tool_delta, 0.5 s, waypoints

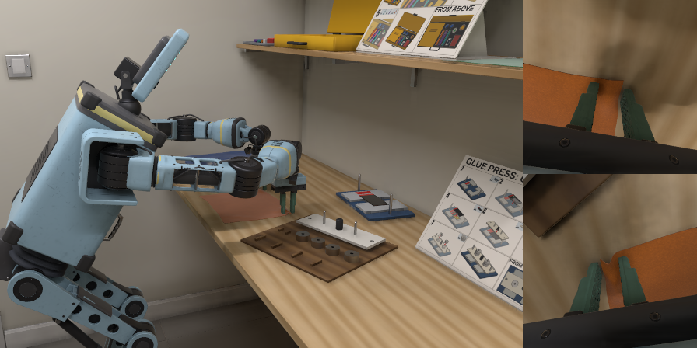R 93 600 1608, 0 100 -1, -94 -1 -33, 23. L -4 599 1854, 1 100 -1, 94 0 33, 28. Base. Camera 613, 0 28 96, 100 0 0

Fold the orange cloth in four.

R502513504500500500482 L500487504500501500475 B500500500
